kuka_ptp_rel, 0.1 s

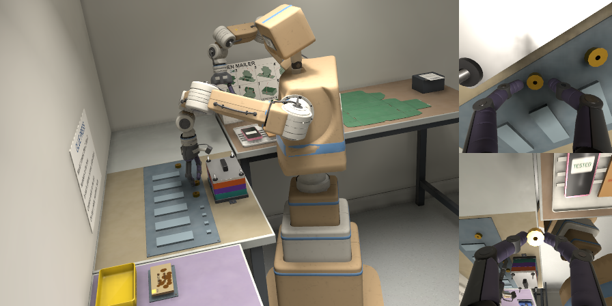R joints 142 45 -123 104 -75 44 -45, 369 -291 182, -6 24 -97, -97 -23 0, 18, tips 0 -18 146, 0 17 146. L joints 113 -1 -118 78 -66 25 71, 434 84 25, 0 0 -100, 15 99 0, 35, tips 0 26 146, 0 -25 146. Torso joints 395. Base. Camera -77 1666 810, 21 -90 -39, -98 -17 -12

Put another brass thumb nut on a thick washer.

R: GRIP(3.5)
L: PTP_REL {A1 -0.27, A2 -0.05, A3 -0.09, A4 -0.12, A5 0.11, A6 -0.20, A7 -0.04}
L: GRIP(35.8)
